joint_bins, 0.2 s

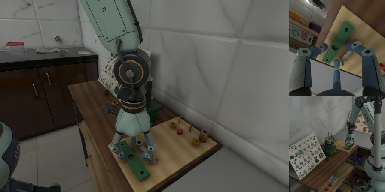R joints 29 31 118 10 24 -38, 355 -211 52, 0 0 -100, 100 0 0, 53, tips 0 -35 147, 30 18 147, -30 17 147. Torso joints 271. Base. Camera 196 -485 394, 51 73 -45, 83 -55 4

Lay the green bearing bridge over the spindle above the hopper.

128 135 127 131 122 126 96 128 128 128 128 128 128 128 128 128 128 128 128 128
